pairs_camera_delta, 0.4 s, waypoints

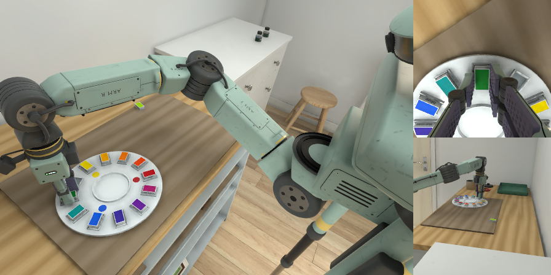R -320 126 548, -12 73 67, -44 -65 63, 19. Base. Camera 543, 12 -73 -67

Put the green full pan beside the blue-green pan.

position x=+0 y=+1 z=+1 grip=+10
